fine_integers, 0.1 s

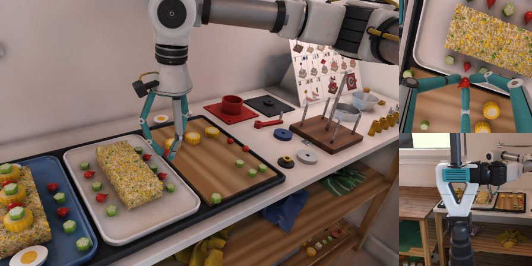R 545 -172 81, 0 0 -100, 96 -29 0, 15, tips 0 -15 199, 12 7 200, -11 7 200. Camera 112 162 458, 61 -60 -51, -66 -75 9
54474,-17154,8097,-25221,-18675,56,1497,0,-1494,19939,1181,656,19955,-1138,669,19980

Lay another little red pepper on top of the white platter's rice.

55202,-11015,7872,-19722,-24373,-61,1131,0,-1356,19873,1007,570,19891,-938,569,19910
